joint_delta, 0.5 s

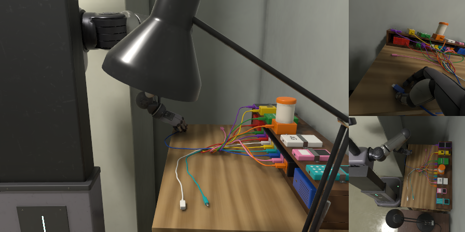R joints 99 49 15 121 43 82 49, 320 -368 12, 50 -31 -81, -53 -85 0, 11, tips 13 22 105, 13 56 105, 5 37 63, -8 34 55. Torso joints 829. Base. Camera -808 -349 392, 96 1 -28, 0 -100 -1

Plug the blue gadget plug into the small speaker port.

R479488557459607514507499t498501500i500500500m500500499r500500500
